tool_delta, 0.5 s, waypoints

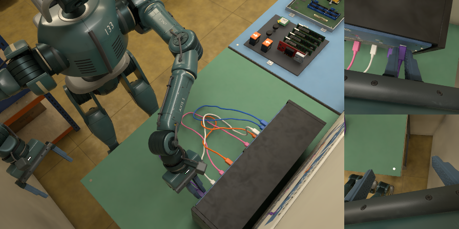R -417 774 239, 46 85 -24, -45 -1 -89, 110. L 7 812 194, 41 82 -40, -70 0 -72, 13. Base. Camera 1807, -8 87 49, 100 9 0

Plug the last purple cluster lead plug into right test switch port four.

R501501502500500500500 L513500510499508499487
